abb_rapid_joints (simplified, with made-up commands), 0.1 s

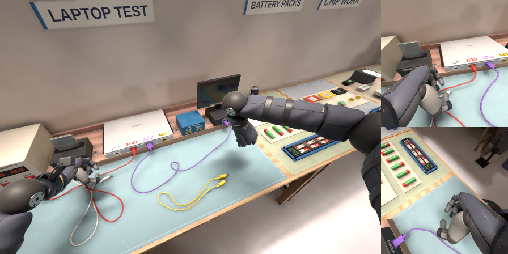R joints 88 31 -97 93 -108 101 20, 579 -191 934, 53 6 -84, -54 -75 -39, 11, tips 18 28 106, 17 65 108, 7 43 75, -10 40 66, -21 40 59. L joints -24 34 25 137 37 -71 55, 407 342 901, 28 -42 -86, -83 -56 0, 10, tips 17 -29 106, 18 -65 108, 6 -43 74, -10 -40 66, -21 -39 60. Torso joints 688. Base. Camera 132 3 1404, 72 2 -69, 3 -100 0
T_ROB_R: MoveAbsJ [88.1,31.2,-96.7,93.4,-108.3,100.6,19.6], v10, fine, tool0;
T_ROB_R: g_MoveTo 10.8;
T_ROB_R: Set_thumb [17.6,28.5,106.0];
T_ROB_R: Set_index [17.4,65.4,107.7];
T_ROB_R: Set_middle [6.6,43.3,74.5];
T_ROB_R: Set_ring [-9.9,40.2,66.1];
T_ROB_R: Set_little [-21.1,39.6,59.3];
T_ROB_L: MoveAbsJ [-23.6,34.1,24.9,136.9,37.1,-71.4,54.5], v10, fine, tool0;
T_ROB_L: g_MoveTo 10.2;
T_ROB_L: Set_thumb [17.3,-28.9,106.4];
T_ROB_L: Set_index [17.8,-64.8,107.9];
T_ROB_L: Set_middle [6.3,-43.5,74.1];
T_ROB_L: Set_ring [-10.0,-40.3,66.1];
T_ROB_L: Set_little [-21.5,-38.9,60.0];
Set_torso [687.5];
Set_base [0.0,0.0,0.0];

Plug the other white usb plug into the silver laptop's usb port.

T_ROB_R: Set_thumb [17.3,28.1,106.2];
T_ROB_R: Set_index [17.1,65.4,107.5];
T_ROB_R: Set_middle [6.6,43.5,74.8];
T_ROB_R: Set_little [-20.8,39.6,59.4];
T_ROB_L: MoveAbsJ [-26.4,32.3,24.3,134.7,35.4,-67.5,51.7], v200, fine, tool0;
T_ROB_L: Set_thumb [17.3,-28.6,106.5];
T_ROB_L: Set_index [17.7,-64.9,107.9];
T_ROB_L: Set_middle [6.3,-43.5,74.3];
T_ROB_L: Set_ring [-10.1,-40.6,65.6];
T_ROB_L: Set_little [-21.2,-39.0,60.1];
